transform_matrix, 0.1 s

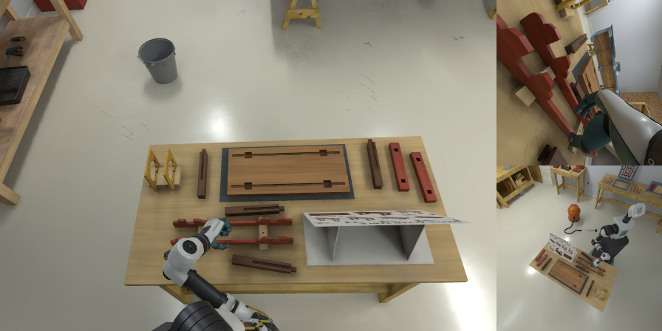R 248 -412 64, -40 -39 -83, 70 -72 0, 38, tips 15 20 124, 24 73 125, 6 73 125, -10 40 66, -22 39 60. Base. Camera -116 -239 1156, 40 -33 -85, -71 -70 -6
matrix: 0.592 0.698 -0.402 0.248 0.580 -0.716 -0.390 -0.412 -0.560 -0.002 -0.829 0.064; gripper: 0.038; thumb: 0.015 0.020 0.124; index: 0.024 0.073 0.125; middle: 0.006 0.073 0.125; ring: -0.010 0.040 0.066; little: -0.022 0.039 0.060
base: 0.000 0.000 0.000

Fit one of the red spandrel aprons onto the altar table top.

matrix: 0.592 0.698 -0.402 0.250 0.580 -0.716 -0.390 -0.413 -0.560 -0.002 -0.828 0.064; middle: 0.006 0.074 0.125; ring: -0.010 0.040 0.067; little: -0.021 0.039 0.060
